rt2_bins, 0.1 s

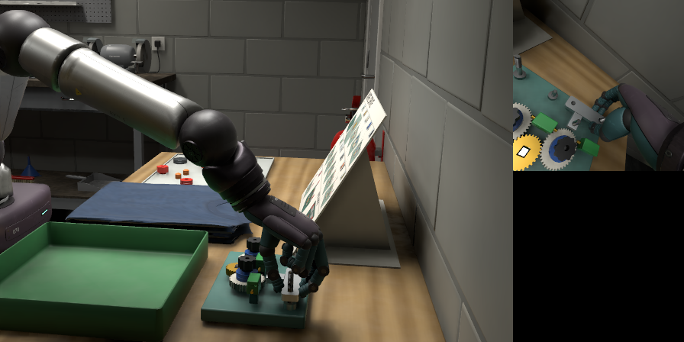R 696 -286 54, 1 1 -100, 100 0 1, 19, tips 15 29 124, 24 63 125, 7 63 126, -10 43 56, -22 42 51. Base. Camera 733 -1094 412, -11 97 -24, 99 11 2

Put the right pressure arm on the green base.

0 128 128 127 128 128 128 244 128 128 128 128 128 128 128 128 128 128 128 128 128 128 128 128 128 128
